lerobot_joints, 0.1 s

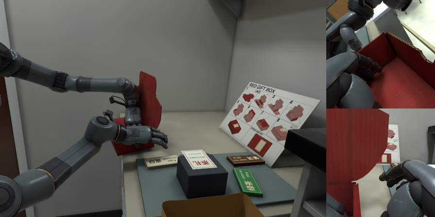R joints 29 24 -57 95 -28 -56 117, 632 31 920, 53 46 -71, 84 -42 35, 96, tips 14 -6 122, 29 106 123, 6 107 125, -18 107 121. L joints 42 50 -41 91 98 -71 -57, 571 145 890, -1 -6 -100, 1 100 -6, 96, tips 17 8 122, 29 -106 123, 6 -108 124, -18 -107 121. Torso joints 670. Base. Camera 435 -699 1275, 30 91 -27, 95 -30 5
{"right_j1.pos": 29.1, "right_j2.pos": 24.2, "right_j3.pos": -56.8, "right_j4.pos": 94.6, "right_j5.pos": -27.6, "right_j6.pos": -56.1, "right_j7.pos": 116.7, "right_grip.pos": 100, "right_thumb_x.pos": 14.0, "right_thumb_y.pos": -5.9, "right_thumb_z.pos": 122.0, "right_index_x.pos": 29.1, "right_index_y.pos": 106.1, "right_index_z.pos": 123.4, "right_middle_x.pos": 5.6, "right_middle_y.pos": 106.8, "right_middle_z.pos": 125.0, "right_ring_x.pos": -18.0, "right_ring_y.pos": 106.9, "right_ring_z.pos": 120.8, "left_j1.pos": 42.3, "left_j2.pos": 50.3, "left_j3.pos": -40.7, "left_j4.pos": 91.2, "left_j5.pos": 97.7, "left_j6.pos": -71.3, "left_j7.pos": -56.9, "left_grip.pos": 100, "left_thumb_x.pos": 17.4, "left_thumb_y.pos": 7.9, "left_thumb_z.pos": 122.0, "left_index_x.pos": 29.0, "left_index_y.pos": -105.6, "left_index_z.pos": 123.2, "left_middle_x.pos": 5.6, "left_middle_y.pos": -108.5, "left_middle_z.pos": 123.9, "left_ring_x.pos": -18.0, "left_ring_y.pos": -106.9, "left_ring_z.pos": 121.0, "t1.pos": 669.9, "forward.pos": 0.0, "left.pos": 0.0, "turn_left.pos": 0.0}

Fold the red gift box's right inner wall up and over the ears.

{"right_j1.pos": 27.5, "right_j2.pos": 27.6, "right_j3.pos": -55.3, "right_j4.pos": 96.4, "right_j5.pos": -27.1, "right_j6.pos": -53.0, "right_j7.pos": 118.5, "right_grip.pos": 100, "right_thumb_x.pos": 32.8, "right_thumb_y.pos": -9.8, "right_thumb_z.pos": 121.3, "right_index_x.pos": 29.3, "right_index_y.pos": 106.2, "right_index_z.pos": 123.6, "right_middle_x.pos": 5.6, "right_middle_y.pos": 107.4, "right_middle_z.pos": 124.7, "right_ring_x.pos": -17.5, "right_ring_y.pos": 107.6, "right_ring_z.pos": 120.9, "left_j1.pos": 44.6, "left_j2.pos": 46.2, "left_j3.pos": -43.5, "left_j4.pos": 90.8, "left_j5.pos": 94.9, "left_j6.pos": -69.6, "left_j7.pos": -53.6, "left_grip.pos": 100, "left_thumb_x.pos": 17.1, "left_thumb_y.pos": 8.0, "left_thumb_z.pos": 121.9, "left_index_x.pos": 29.1, "left_index_y.pos": -105.7, "left_index_z.pos": 123.2, "left_middle_x.pos": 5.6, "left_middle_y.pos": -128.5, "left_middle_z.pos": 116.9, "left_ring_x.pos": -18.2, "left_ring_y.pos": -107.4, "left_ring_z.pos": 121.3, "t1.pos": 670.7, "forward.pos": 0.0, "left.pos": 0.0, "turn_left.pos": 0.0}
